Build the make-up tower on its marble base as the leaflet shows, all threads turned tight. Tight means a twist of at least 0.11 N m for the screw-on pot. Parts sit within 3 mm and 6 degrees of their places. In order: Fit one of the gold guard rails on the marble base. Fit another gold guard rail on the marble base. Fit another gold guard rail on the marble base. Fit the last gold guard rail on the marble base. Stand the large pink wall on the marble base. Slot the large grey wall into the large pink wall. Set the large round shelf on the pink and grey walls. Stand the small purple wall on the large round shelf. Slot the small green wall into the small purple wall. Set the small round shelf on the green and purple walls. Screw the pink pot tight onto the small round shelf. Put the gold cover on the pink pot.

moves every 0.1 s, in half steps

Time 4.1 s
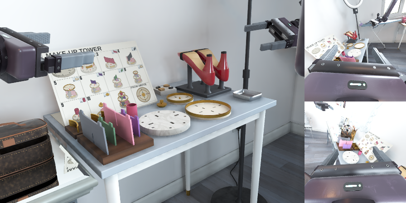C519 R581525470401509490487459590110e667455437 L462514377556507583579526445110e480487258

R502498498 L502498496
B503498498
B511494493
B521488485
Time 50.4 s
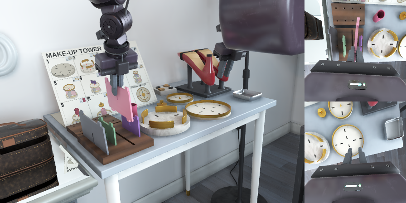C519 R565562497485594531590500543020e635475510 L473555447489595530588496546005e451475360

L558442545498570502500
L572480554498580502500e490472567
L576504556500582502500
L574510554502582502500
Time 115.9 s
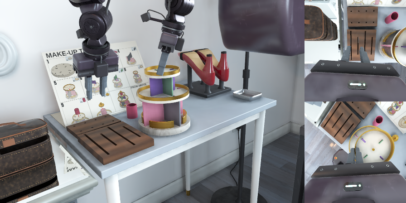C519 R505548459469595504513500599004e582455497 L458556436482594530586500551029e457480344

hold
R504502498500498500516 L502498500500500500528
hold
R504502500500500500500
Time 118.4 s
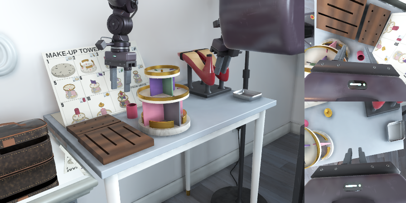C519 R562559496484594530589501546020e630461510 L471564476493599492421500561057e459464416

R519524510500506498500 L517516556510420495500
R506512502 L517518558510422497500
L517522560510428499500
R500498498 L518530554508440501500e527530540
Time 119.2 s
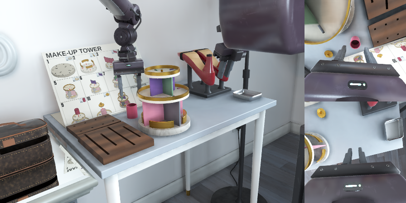C519 R565563498485594531590500544020e631463510 L477575496500600499401500484057e467477429

hold
hold
L500498496
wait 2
L500498496
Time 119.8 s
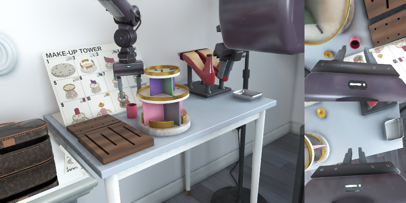C519 R565562497485594531590500544020e631463510 L477576496500600499401500485057e467477429

R498498498 L499500494
hold
hold
hold
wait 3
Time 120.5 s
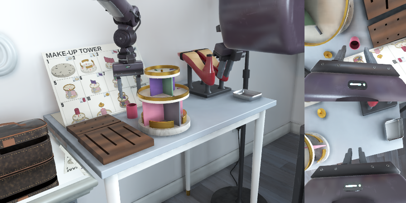C519 R565562497485594531590500544020e631463510 L477576496500600499401500485057e466477428

L502516500502500500500
L504534500
L502544500
L500544500
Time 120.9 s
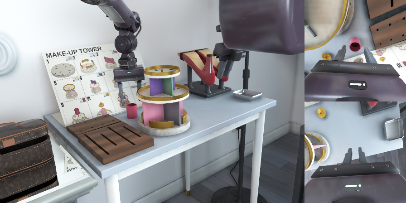C519 R565562497485594531590500544020e631463510 L477582496500600500401500485057e467481429

L502540498
L502532498
L500524498
L500518498
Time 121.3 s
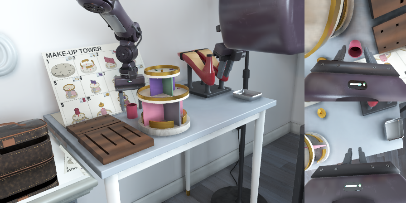C519 R565562497485594531590500544020e631463510 L477590496500600500401500485057e469486431

hold
L500502498
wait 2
L500498496500500500481
hold
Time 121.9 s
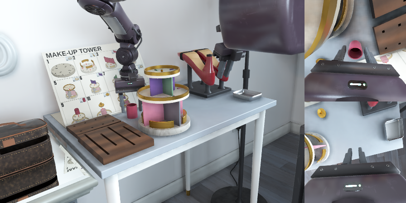C519 R565562497485594531590500544020e631463510 L477592496500600500401500485057e469487431

hold
hold
hold
hold
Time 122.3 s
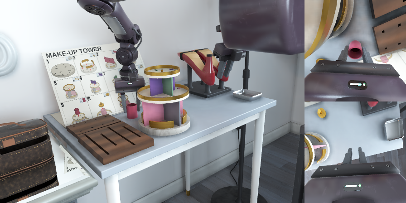C519 R565562497485594531590500544020e631463510 L477591496500600500401500485041e469487431

L500492498
L500466498500500500494
L502434498
R500498496 L502402498e489448491
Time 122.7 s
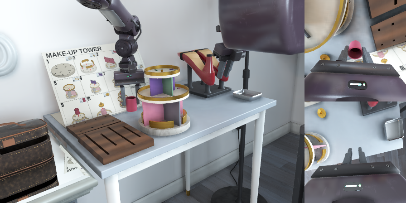C519 R564562498485594531590500544020e631463510 L477582497500600500401500485041e468483430

L502382494e491432489
L507372493e495418488
L513374487e501412486
L526378480500502500500e509402483
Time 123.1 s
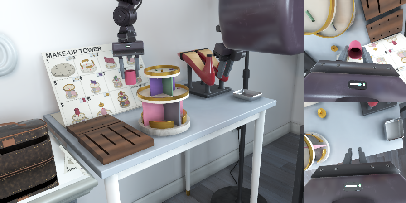C519 R564562497485594531590500544020e631463510 L479554495500600501401500485041e465465425

L539384469e514400475
L556400453498502500500e513416469
L573420440498502498500e513428467
L584446433498504498500e507450468
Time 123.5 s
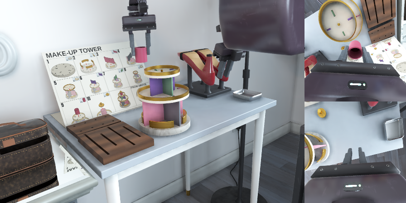C519 R565562497485594531590500544020e631463510 L492534484500600501401500487041e467446417

L586468431e500474476
L575496440e497494490
L558518455
L534528475
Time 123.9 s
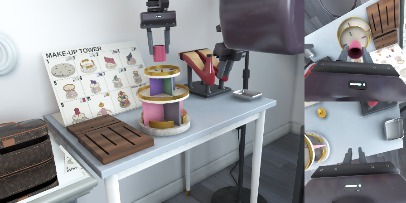C519 R565562497485594531590500544020e631463510 L506534474500600500401500488041e467442414

L513526491
L502516496
hold
hold
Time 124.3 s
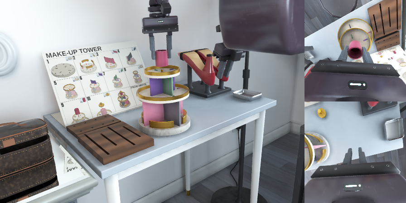C519 R564562497485594531590500544020e631463510 L507538473500600500401500488041e466444415

hold
hold
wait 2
L500508500500502500500
L500516500
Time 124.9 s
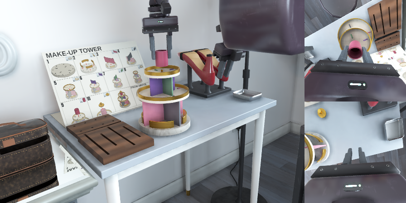C519 R564562497485594531590500544020e631463510 L507538473500600500401500488041e466445415

L500518500
L500514500
L500510498
L500508496
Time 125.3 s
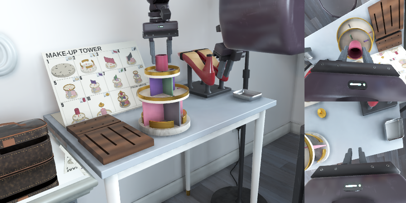C519 R564562497485594531590500544020e631463510 L507542473500600500401500489041e466447416

hold
hold
L500502498498500500500
hold
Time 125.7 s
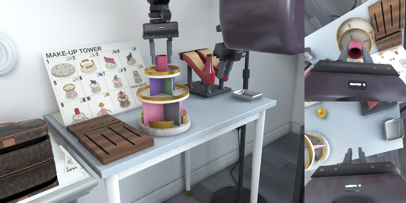C519 R565562497485594531590500544020e631463510 L507542473500600500401500489041e466447417

L500502498498508500500
L500502496498548500500e508492505
L500504496500590500500
L500504496500610500500e516478503
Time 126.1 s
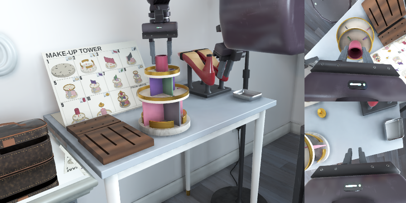C519 R565562497485594531590500544020e631463510 L507542473500600500403500523041e467445416

L500502498498614502500
L500502498498614502500
L500502498500612502500e518480503
L500502496500614502500
